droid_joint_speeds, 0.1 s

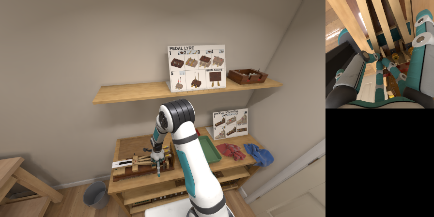R joints -14 38 119 0 23 92, 492 108 986, 0 0 -100, 21 -98 0, 8, tips 0 -12 146, 105 -34 136, 8 10 147, -7 9 147, -104 -34 137. Torso joints 876. Base. Camera 28 169 1838, 79 -17 -59, -21 -98 0

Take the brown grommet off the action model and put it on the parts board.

[0.00, -0.06, 0.02, 0.00, 0.04, 0.00, 1.00, 0.000, 0.000, 0.000, -0.015, 0.005, 0.014, 0.000, 0.000, 0.000, 0.000, 0.000, 0.000, -0.015, -0.005, -0.016, 0.000, 0.000, 0.000, 0.00]
